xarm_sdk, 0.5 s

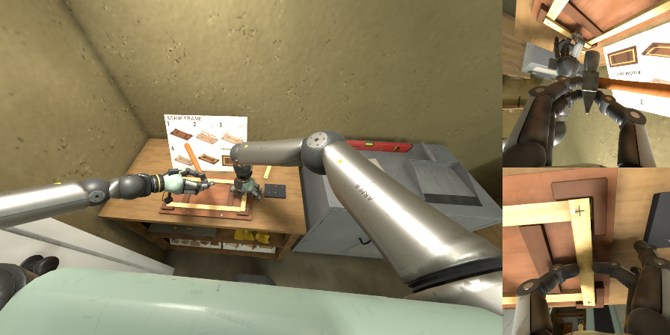R 532 73 32, 0 0 -100, 1 -100 0, 16, tips 0 -18 128, 23 77 145, 0 16 130, -23 79 145. L 488 231 220, 53 -68 -50, 76 64 -6, 13, tips 0 19 143, 23 -13 144, 0 -12 145, -23 -58 147. Base. Head 5 52. Camera 130 10 766, 62 5 -79, 8 -100 0
right.set_servo_cartesian([532.2, 72.8, 31.6, 180.0, -0.2, 0.5])
right.set_gripper_position(108)
right.move_thumb(0.0, -18.2, 128.3)
right.move_index(23.0, 77.3, 144.7)
right.move_middle(0.0, 15.6, 130.5)
right.move_ring(-23.0, 78.5, 144.6)
left.set_servo_cartesian([487.9, 231.4, 220.3, -172.7, 59.8, 136.3])
left.set_gripper_position(89)
left.move_thumb(0.0, 18.9, 143.3)
left.move_index(23.0, -13.0, 144.5)
left.move_middle(0.0, -12.0, 145.2)
left.move_ring(-23.0, -57.8, 146.9)
base.move(0.0, 0.0, 0.0)
head.move(4.7, 51.6)

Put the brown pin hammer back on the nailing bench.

right.set_servo_cartesian([531.5, 72.6, 30.4, 179.9, -0.1, 0.5])
right.set_gripper_position(129)
right.move_thumb(0.0, -20.3, 128.1)
right.move_index(23.0, 78.1, 144.6)
right.move_middle(0.0, 16.6, 130.5)
right.move_ring(-23.0, 79.1, 144.4)
left.set_servo_cartesian([488.0, 231.6, 220.9, -173.0, 59.9, 136.1])
left.set_gripper_position(0)
left.move_thumb(0.0, 1.2, 135.8)
left.move_index(23.0, -1.3, 139.7)
left.move_middle(0.0, 2.8, 138.9)
left.move_ring(-23.0, -57.5, 147.0)
base.move(0.0, 0.2, 0.0)
